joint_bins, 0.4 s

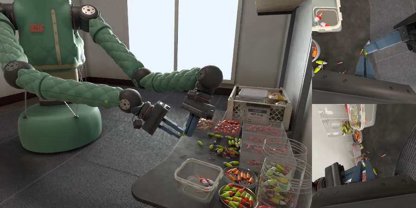R joints 59 -14 -71 44 51 -25 86, 938 457 365, 50 71 -50, -23 -45 -86, 10. L joints 44 26 -5 59 45 -104 104, 933 498 356, 3 -37 -93, -95 -30 9, 3. Torso joints 246. Camera 1545 153 684, -90 32 -30, 34 94 -1

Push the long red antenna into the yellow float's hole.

128 128 128 128 128 128 128 65 128 128 128 128 128 128 128 1 128
